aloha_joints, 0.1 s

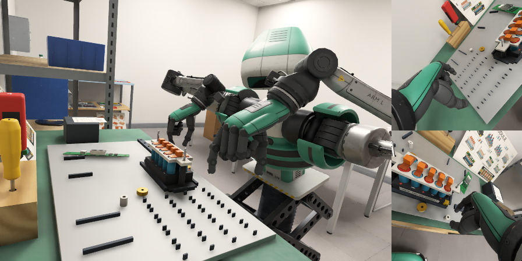R joints 126 47 -86 137 76 -102 101, 426 -101 73, -1 0 -100, 97 -25 -1, 14, tips 15 26 124, 15 67 125, 6 44 74, -10 40 66, -21 39 60. L joints 129 78 -83 117 93 -78 21, 511 270 146, 0 1 -100, -94 34 0, 53, tips 16 -1 125, 15 -93 125, 6 -43 74, -10 -41 66, -22 -39 59. Torso joints 122. Base. Camera 821 586 313, -54 -81 -24, -84 52 13
[2.248, 1.360, -1.454, 2.037, 1.628, -1.360, 0.370, 0.55, 0.016, -0.001, 0.125, 0.015, -0.093, 0.125, 0.006, -0.043, 0.074, -0.010, -0.041, 0.066, -0.022, -0.039, 0.059, 2.195, 0.824, -1.501, 2.400, 1.324, -1.775, 1.766, 0.14, 0.015, 0.026, 0.124, 0.015, 0.067, 0.125, 0.006, 0.044, 0.074, -0.010, 0.040, 0.066, -0.021, 0.039, 0.060, 0.122, 0.000, 0.000, 0.000]

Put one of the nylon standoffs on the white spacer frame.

[2.246, 1.360, -1.455, 2.038, 1.627, -1.359, 0.370, 0.56, 0.016, -0.001, 0.124, 0.015, -0.094, 0.125, 0.006, -0.043, 0.075, -0.010, -0.041, 0.066, -0.021, -0.039, 0.059, 2.160, 0.828, -1.531, 2.417, 1.272, -1.759, 1.782, 0.15, 0.015, 0.026, 0.124, 0.015, 0.068, 0.125, 0.006, 0.044, 0.075, -0.010, 0.040, 0.066, -0.021, 0.039, 0.060, 0.122, 0.000, 0.000, 0.000]
